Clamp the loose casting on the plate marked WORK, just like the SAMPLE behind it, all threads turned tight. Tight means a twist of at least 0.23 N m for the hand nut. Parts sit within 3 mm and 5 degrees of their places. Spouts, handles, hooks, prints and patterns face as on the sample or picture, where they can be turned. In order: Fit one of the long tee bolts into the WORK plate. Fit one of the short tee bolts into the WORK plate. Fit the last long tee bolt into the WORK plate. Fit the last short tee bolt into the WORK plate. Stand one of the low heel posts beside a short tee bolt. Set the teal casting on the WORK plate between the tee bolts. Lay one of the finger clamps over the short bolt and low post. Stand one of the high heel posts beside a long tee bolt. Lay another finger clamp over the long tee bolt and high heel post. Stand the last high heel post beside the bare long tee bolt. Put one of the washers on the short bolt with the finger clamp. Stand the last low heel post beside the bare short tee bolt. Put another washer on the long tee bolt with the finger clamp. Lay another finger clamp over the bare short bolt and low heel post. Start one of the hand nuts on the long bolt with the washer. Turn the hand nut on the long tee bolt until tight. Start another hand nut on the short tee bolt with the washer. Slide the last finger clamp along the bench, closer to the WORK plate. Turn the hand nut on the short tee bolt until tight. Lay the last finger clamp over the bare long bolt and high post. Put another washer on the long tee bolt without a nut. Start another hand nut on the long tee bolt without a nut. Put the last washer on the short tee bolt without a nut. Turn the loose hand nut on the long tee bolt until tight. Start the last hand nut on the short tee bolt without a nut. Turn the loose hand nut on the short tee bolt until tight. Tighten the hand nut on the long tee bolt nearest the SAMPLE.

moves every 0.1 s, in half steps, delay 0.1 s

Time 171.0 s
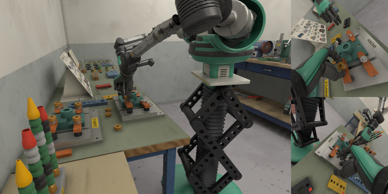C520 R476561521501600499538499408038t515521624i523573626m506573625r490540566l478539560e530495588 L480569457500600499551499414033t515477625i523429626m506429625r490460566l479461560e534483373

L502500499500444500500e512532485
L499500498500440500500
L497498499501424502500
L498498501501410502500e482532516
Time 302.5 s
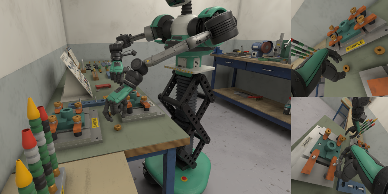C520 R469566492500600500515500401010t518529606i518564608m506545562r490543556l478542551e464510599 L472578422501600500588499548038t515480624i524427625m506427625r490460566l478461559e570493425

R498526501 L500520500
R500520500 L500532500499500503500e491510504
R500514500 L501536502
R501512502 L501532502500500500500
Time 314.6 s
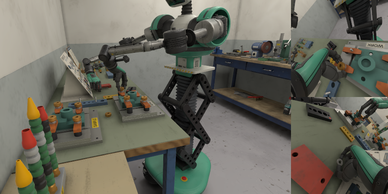C520 R418595558501600500562499422011t516529606i518564607m506545562r490543556l478542551e468516608 L469567493501600499471499404032t515477624i523429625m506429625r490460566l479461559e536504450

L500500500503398501500
L498500501503408501500
L498500501501416502500e535452466
L500500500501422502500
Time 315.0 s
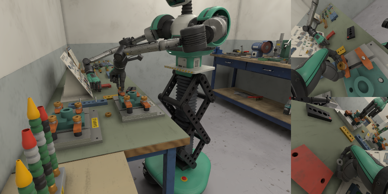C520 R418595558501600500562499422011t516529606i518564607m506545562r490543556l478542551e468516608 L469568492501600499550499414032t515477624i523429625m506429625r490460566l479461559e552498434

L500500500501428502500
L501500502501432502500e508476495
L501500502500432500500
L500500500500428500500
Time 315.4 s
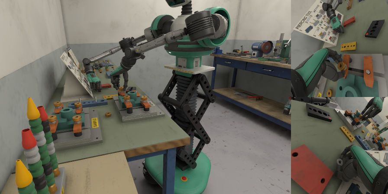C520 R418595558501600500562499422011t516529606i518564607m506545562r490543556l478542551e468516607 L469568493501600500587499451032t515477624i523429625m506429625r490460566l479461559e554491432

L497500499501426502500
L496500500501416502500
L497500499500404500500
L497500499500396500500e446526545
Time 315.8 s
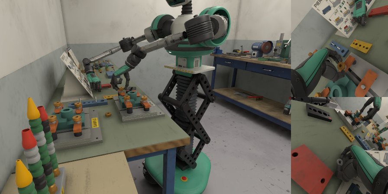C520 R418595558501600500562499422011t516529606i518564607m506545562r490543556l478542551e468516607 L469568493501600500600499508032t515477624i523429625m506429625r490460566l479461559e550497435

L497500499500394500500
L498500501500396500500e439526563
L500502500499396498500
L500502500499394498500
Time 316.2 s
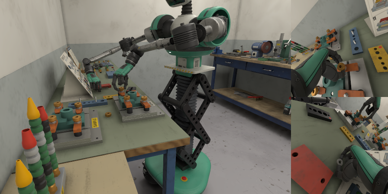C520 R418595558501600500562499422011t516529606i518564607m506545562r490543556l478542551e468516607 L469568492500600501572499569033t515477624i523429625m506429625r490460566l479461559e541501444

L503502501499396498500e450528577
L503502501501410497500e457502566
L501500502501432497500m500501500e468482549
L501498502499458498500t500496500i500504500m500505500e478480533
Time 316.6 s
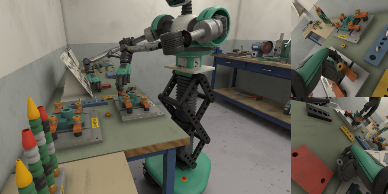C520 R418595558501600500562499422011t516529606i518564607m506545562r490543556l478542551e468516608 L469568492499600500507500600033t515477624i523429625m506429625r490460566l479461559e531506459

Rt501504498 L500500500499478498500
L500500500500490500500t500496500i500504500m500505500e494492506
Lt500501500i500504500m500505500
Li500504500m500501500
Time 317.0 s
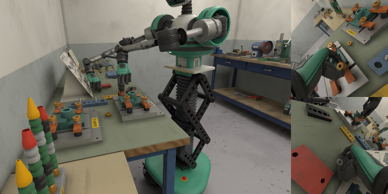C520 R418595558501600500562499422011t516529606i518564607m506545562r490543556l478542551e468516608 L469568493500600500485500599025t515474624i523434625m506434626r490460566l479461559e527503463

L499500498i500505500
Li500502500
L499500498501516497500t500495499m500503499
L497500499501536497500t500491499i500502499m500505499r500500497l500500497
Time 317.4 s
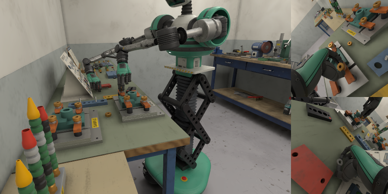C520 R418595558501600500562499422011t517529606i518564607m506545562r490543556l478542551e468516608 L469568492500600500485500599026t515477624i524437626m506435625r490460566l479461559e528503463

L497498499500562500500t500493499i500501499m500504499
L497498499500588500500i499503499r500500497e528466444
L497500499500600500500t500493498m500504498r500500497l500500498
L497500499500602500500t500491498i499504499m500505498l501499498e546464432
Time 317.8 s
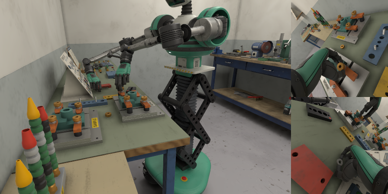C520 R418595558501600500562499422011t517529606i518564607m506545562r490543556l478542551e468516607 L469568492501600500538500592023t516475624i524436625m506436625r490460563l479461557e533496452

L500500500500604500500t500490498r500500497l501499498
L500500500500604500500t500489498i500505499m500505498r500500497l500499498e559470436
L498500501500604500500l500500498
L498500501502604499500t499490498r500499498l500500498e551476457
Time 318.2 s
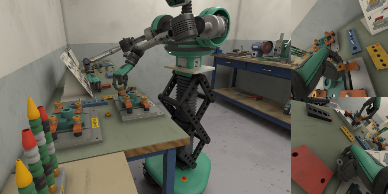C520 R418595558501600500562499422011t517529606i518564607m506545562r490543556l478542551e468516608 L469568492501600499592499539023t516474624i524437625m506436625r490460559l479459554e545490439

L498500501502594499500m500506498r500499498l500499498
L500500500503582501500e522466486
L500502500502576499500
L497500499502566499500r499499499
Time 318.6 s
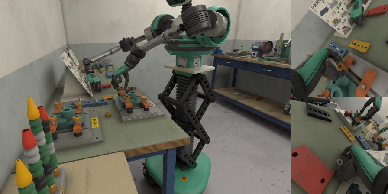C520 R418595558501600500562499422011t517529606i518564607m506545562r490543556l478542551e468516607 L469568493501600499598499479022t516474624i524437625m506437625r490459557l478459552e550485435

L494500499501558502500
L496500498501554502500e505540492
L497500499500556500500t499489497r500498499l500500499e510576489
L500500500500568500500e508602497
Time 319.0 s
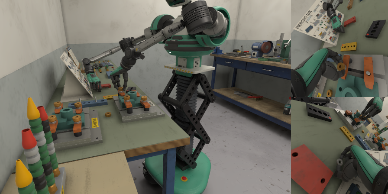C520 R418595558501600500562499422011t517529606i518564607m506545562r490543556l478542551e468516608 L469568493501600500575499434022t516474624i524437625m506437625r490458556l478458551e551490434

L500500500500580500500e491592515
L499502498500588500500
L500502500500598500500
L500502500499604498500
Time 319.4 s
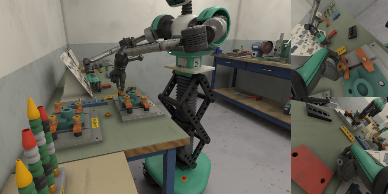C520 R418595558501600500562499422011t517529606i518564607m506545562r490543556l478542551e468516608 L469568493500600500524500403022t516474624i524437625m506436625r490457556l478458551e545505440

L500502500499604498500e424500582
L500502500500604500500
L499502498498606501500
L499502498496606500500
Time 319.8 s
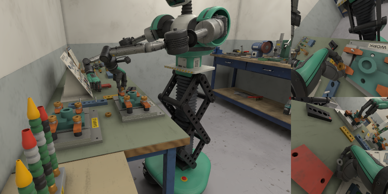C520 R418595558501600500562499422011t517529606i518564607m506545562r490543556l478542551e468516607 L469568493500600502449502414022t516474624i524437625m506437625r490457556l478458551e530505459

L499500498496604500500
L499500498496590500500
L499500498496570500500t498490498m500505498
L498500497496548500500t499495499i499502499m500503499
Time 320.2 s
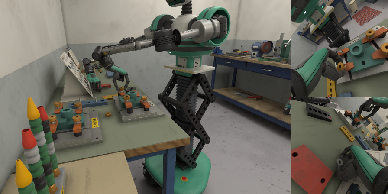C520 R418595558501600500562499422011t517529606i518564607m506545562r490543556l478542551e468516607 L469568493501600502408501462022t516474624i524437625m506437625r490457556l478458551e524504474

L498500497496526500500t501500500i500499500m500499500
L498500497496512500500t500501500
Lt500501500i500498500m500498500
Lt499502500i500498500m500498500
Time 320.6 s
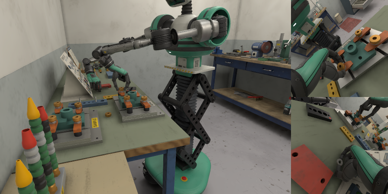C520 R418595558501600500562499422011t517529606i518564607m506545562r490543556l478542551e468516607 L469568493501600500401501485025t517476624i524436625m506435626r490457556l478458551e522503479

Lt500503500i500497500m500497500
Lt500503500i500497500m500497500
Lt500501500i500495500m500496500r500502504l500501503
L498500501501482502500t499499500e501494487
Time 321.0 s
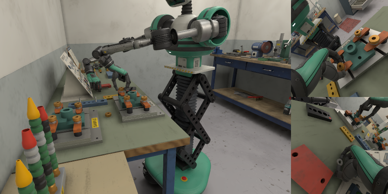C520 R418595558501600500562499422011t517529606i518564607m506545562r490543556l478542551e468516607 L469568492501600500401501485031t516478624i524433625m506432626r490457556l478458551e522503480

L498500501501460502500r500502507l501502506
L499500498501434502500r500500504l501501503
L500502500500412500500r500500504
L499500498500398500500l500500502e544508398
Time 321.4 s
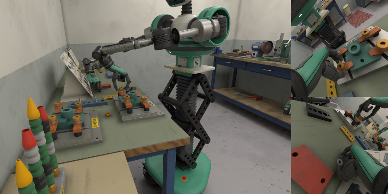C520 R418595558501600500562499422011t517529606i518564607m506545562r490543556l478542551e468516607 L469568493500600500409500458033t515478624i524429625m506429626r490459562l478461556e524503473

L499498498501396502500r500500502
L500498500503396501500r500500502
L500498500503396501500l501500502e574504405
L500498500501396502500r500501501
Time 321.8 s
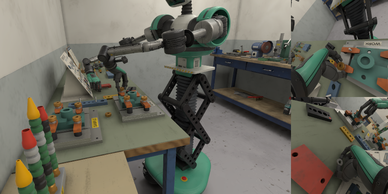C520 R418595558501600500562499422011t517529606i518564607m506545562r490543556l478542551e468516607 L469568493501600499473499404033t515477624i524429625m506429626r490459565l478461558e539505447

L500500500502396503500e575488425
L500500500502402503500
L498498501502412503500e547466458
L498500501501418502500
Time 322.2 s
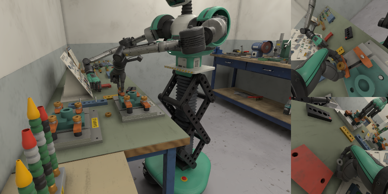C520 R418595558501600500562499422011t517529606i518564607m506545562r490543556l478542551e468516607 L469568493500600499538499408033t515477624i524429625m506429626r490460566l479461559e550503436

L500500500503424501500
L500500500503430501500e512474490
L501500502502430499500
L498500501500426500500
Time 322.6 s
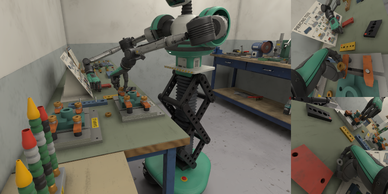C520 R418595558501600500562499422011t517529606i518564607m506545562r490543556l478542551e468516607 L469568493500600500586500448033t515477624i524429625m506429626r490460566l479461559e555495432

L497500499501424502500
L497498499501416502500
L497498499500404500500
L497500499500396500500e447528544
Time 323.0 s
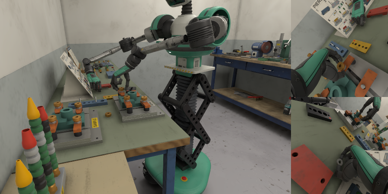C520 R418595558501600500562499422011t517529606i518564607m506545562r490543556l478542551e468516607 L469568493500600501600500506033t515477624i524429625m506429626r490460566l479461559e551500435

L497500499500394500500
L498500501500396500500e437526565
L500502500499396498500
L500502500499394498500
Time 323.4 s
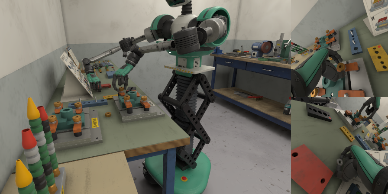C520 R418595558501600500562499422011t517529606i518564607m506545562r490543556l478542551e468516607 L469568492499600501567500574033t515477624i524429625m506429626r490460566l479461559e539506447

L501502502501394497500e448520579
L504500502501410497500e454490565
Rt499504498i501492497 L501498502499432498500i500501500m500501500e465476549
L500500500499454498500t500495500i500505500m500506500e475480535
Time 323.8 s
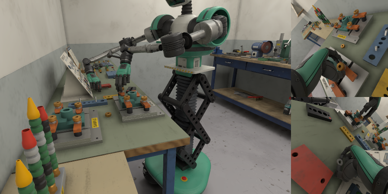C520 R418595558501600500562499422011t517529606i518564607m506545562r490543556l478542551e468516607 L469568493499600500503500600033t515477624i524429625m506429626r490460566l479461559e530507461

L502500499501474497500
Li499505500m500506500e494492506
L500500500500498500500t500501500i499505500m500501500
Li500506500
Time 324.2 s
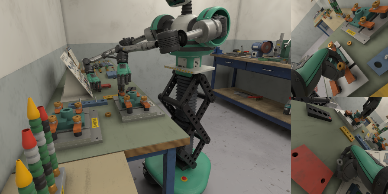C520 R418595558501600500562499422011t517529606i518564607m506545562r490543556l478542551e468516608 L469568492500600500486500599025t515475625i524434626m506435626r490460566l479461559e528505463

Lt500496499i500501500m500503499
Lt500490498i500501499m500505498r500500498l500500499
Lt500492499i499500499m500504499r500500497l500500497
L497500499502518499500t500492499i499502499r500500497
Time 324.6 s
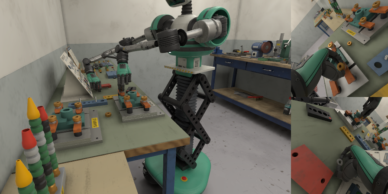C520 R418595558501600500562499422011t517529606i518564607m506545562r490543556l478542551e468516608 L469568492500600500486500599024t515474624i524435626m506435626r490460565l479461559e528505463

L496500498501540497500t500492498i499503499m500505498r500500497l501500497
L496500498499566498500t500491498i500504499r500500497
L496500498498590501500r500500497l501499498e530464440
L499500498500600500500r500500497l500500498
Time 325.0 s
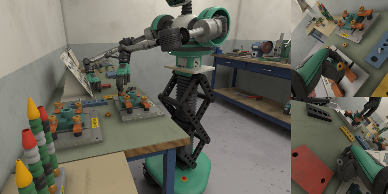C520 R418595558501600500562499422011t517529606i518564607m506545562r490543556l478542551e468516608 L469568492501600500523500597023t516474624i524436625m507436625r490460561l479461555e532500454

L499500498500602500500t500489497i499504499m500505498l500500498e548464431
L497500499500604500500t500488497m499506498r500499497l500500498
L498500501500604500500l500499498e556474440
L498500501500604500500i499505499
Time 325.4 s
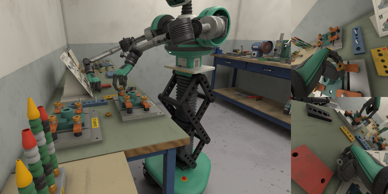C520 R418595558501600500562499422011t516529606i518564607m506545562r490543556l478542551e468516607 L469568492501600500579500561023t516473624i524436625m506436625r490460558l479460553e540495444

L498500501500602500500m500506498r500499499l500499499e549476459
L498500501502594499500
L498500501502582499500e517458489
L498500501502574499500t499489497r499499499l500499499
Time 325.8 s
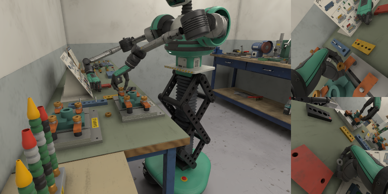C520 R418595558501600500562499422011t516529606i518564607m506545562r490543556l478542551e468516607 L469569493501600499599499483022t516473624i523435625m506436625r490459557l478459551e550487435

L497500499502566499500
L497500499501560502500
L497500499501556502500
L497500499500560500500e507574493
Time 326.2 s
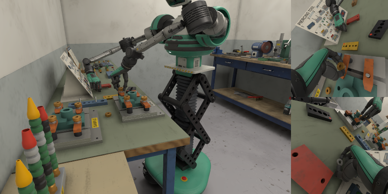C520 R418595558501600500562499422011t516529606i518564607m506545562r490543556l478542551e468516607 L469569493500600500580499440022t516473624i523436625m506436625r490458556l478458551e551486435

L498500501500572500500e501598502
L502500499500580500500t498489497r500499500
L503500501500590500500
L501500502500600500500
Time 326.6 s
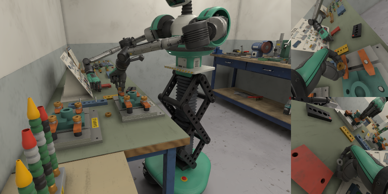C520 R418595558501600500562500422011t516529606i518564607m506545562r490543556l478542551e468516608 L469568493500600500545500411022t516473624i523436625m506436625r490458556l478458551e550500436

L499502503500604500500
L500500500497604499500e424502585
L500500500497604499500
L500500500497606499500
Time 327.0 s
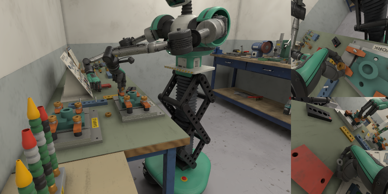C520 R418595558501600500562500422011t516529606i518564607m506545562r490543556l478542551e468516608 L469568493500600501462501407022t516473624i523436625m506436625r490457556l478458551e533505455

L501500497497606499500
L501500497496604500500
L499500498496586500500
L498500497496566500500t498491498i500504499m500505498
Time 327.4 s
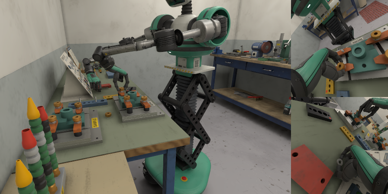C520 R418595558501600500562499422011t516529606i518564607m506545562r490543556l478542551e468516608 L469568493500600502412501452022t516473624i523436625m506436625r490457556l478458551e524504471

L498500497496542500500t499496499i500502499m500502499
L498500497496522500500t500501500i500499500m500499500
Lt500501500m500499500
L499500498498502501500t500502500i500498500m500498500
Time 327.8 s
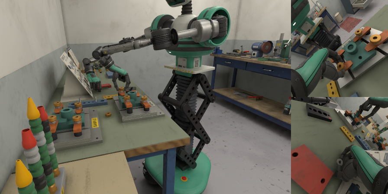C520 R418595558501600500562499422011t516529606i518564607m506545562r490543556l478542551e468516607 L469568493501600500401501485025t515475624i524435625m506435626r490457556l478458551e522503479

Lt500502500i500497500m500498500
Lt500503500i500496500m500497500
hold
L497500499500498500500t500501500i500497500m500496500r500501502l500501501
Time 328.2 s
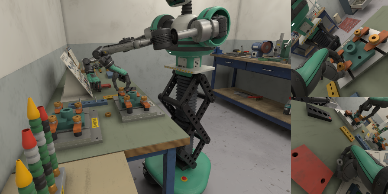C520 R418595558501600500562499422011t516529606i518564607m506545562r490543556l478542551e468516607 L469568493500600500401500485031t515477624i524431625m506432626r490457556l478458551e522503479

L497500499500480500500t500499500r500503503l501503503
L498500501500456500500t500499500i500499500r500502506l500501504
L499500498500428500500r500501504l500501503e517502441
L500500500500406500500l501501506
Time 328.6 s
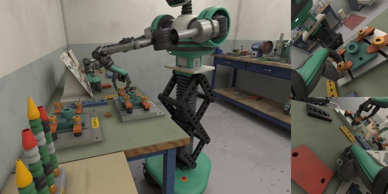C520 R418595558501600500562499422011t516529606i518564607m506545562r490543556l478542551e468516607 L469568493500600500405500469033t515477624i524429625m506429626r490460559l478460553e523504477

L499500498500398500500r500500502
L499500498503396501500r500500502e559510393
L500500500501396502500r500500502
L500498500501396502500r500500502
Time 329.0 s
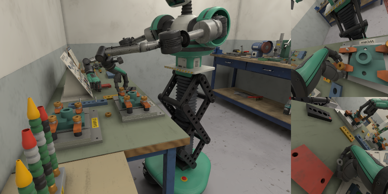C520 R418595558501600500562499422011t516529606i518564607m506545562r490543556l478542551e468516608 L469569492501600499458499409033t515477624i524429625m506429626r490460563l479461559e535506451

L498498501502396503500r500500502e579500416
L500500500502398503500r500500502
L500500500501404502500e561478444
L501502502501412502500
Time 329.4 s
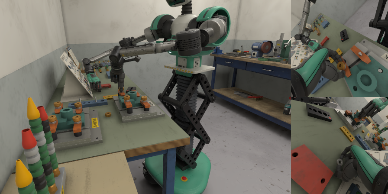C520 R418595558501600500562499422011t516529606i518564607m506545562r490543556l478542551e468516607 L469569492501600499533499406033t515477624i524429625m506429626r490460566l479461559e550504436

L498500501501420502500
L498498501503424501500
L501500502503428501500
L501500502500426500500
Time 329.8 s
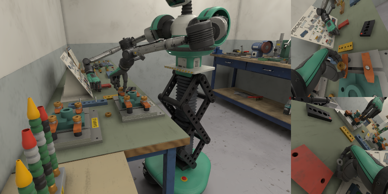C520 R418595558501600500562499422011t516529606i518564607m506545562r490543556l478542551e468516608 L469569492501600500580499440033t515477624i524429625m506429626r490460566l479461559e555497432

L498500501500422500500
L496498500501418502500
L497498499501410502500
L497500499500400500500
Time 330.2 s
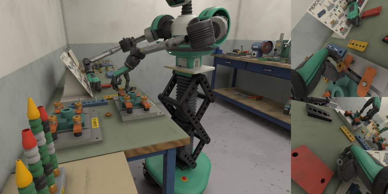C520 R418595558501600500562499422011t516529606i518564607m506545562r490543556l478542551e468516608 L469569493501600500599499486033t515477624i524429625m506429626r490460566l479461559e554499433

L497500499498396501500e445528547
L497500499497394499500
L500500500499394498500
L501502502501394497500e442532576
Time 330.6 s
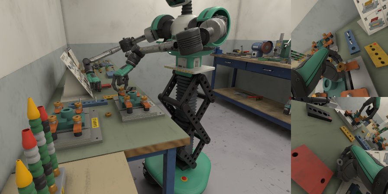C520 R418595558501600500562499422011t516529606i518564607m506545562r490543556l478542551e468516608 L469568492500600501575500566033t515477624i524429625m506429626r490460566l479461559e541508445

L500502500499396498500
L501502502499400498500e451508575
L504502502501418497500e457482559
L501498502499440498500t500498500i500503500m501503500e469474541
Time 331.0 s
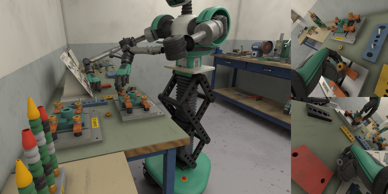C520 R418595558501600500562499422011t516529606i518564607m506545562r490543556l478542551e468516608 L469569492499600501518500598033t515477624i524429625m506429626r490460566l479461559e533511457

L500498500499462498500t500496500i500505500m501506500e481482526
L500500500501482497500i500505500
L499500498502494499500t499496500i500505500m500506500
L499500498500498500500t500501500i500505500m500506500
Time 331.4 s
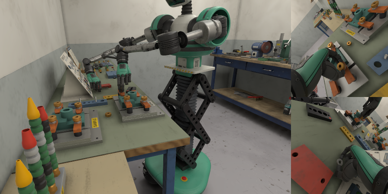C520 R418595558501600500562499422011t516529606i518564607m506545562r490543556l478542551e468516608 L469568493500600500486500599026t515475624i524433625m507434626r490460566l479461559e529507463

Li500506500m500501500
Lt500496499i500501499m500502498
Lt500490498i499501499m499503498r500500499l500499499
L498500501500508500500t501487498i499502499r500500497l500500497e500486496
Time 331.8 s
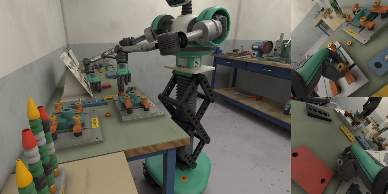C520 R418595558501600500562499422011t516529606i518564607m506545562r490543556l478542551e468516608 L469568492500600500485500599024t515476624i524437625m507436625r490460566l479461559e529507463

L497500499500528500500t501490498l501500497e501466483
L498498497500552500500i500504499m500505499r500500497l501500497
L498500497502578499500t500492498r500500497l501499498e523462447
L496500498501598497500t499492498l500500498
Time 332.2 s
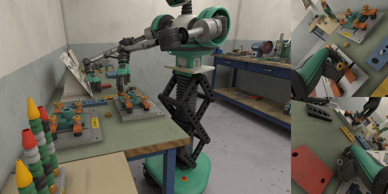C520 R418595558501600500562499422011t516529606i518564607m506545562r490543556l478542551e468516607 L469568492500600500506500600023t516474624i524436626m506436626r490460563l479461556e529502459

L497500499499606498500t499490498i499505499m500505498r500500497l500500498
L497500499500608500500t499489498l500500498
L498500501501608502500t499488497i499505498r500499497l500499498
L498500501501608502500m500505498l500499498e562476438
